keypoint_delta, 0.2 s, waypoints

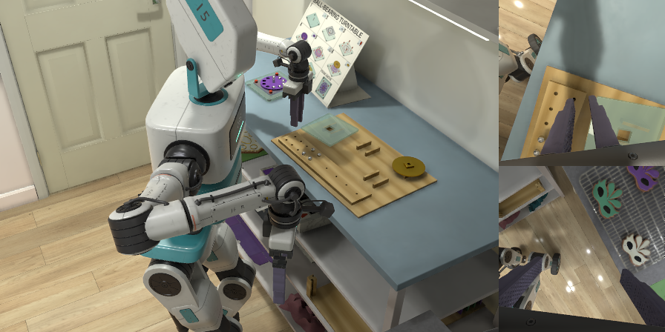R 60 998 901, 0 100 0, -18 0 -98, 128. L 143 1120 1707, 0 100 1, 51 -1 86, 23. Base. Camera 1194, -1 61 79, 100 2 0

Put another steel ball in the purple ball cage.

R500500500500500500500500500 L509500448498500499500500497
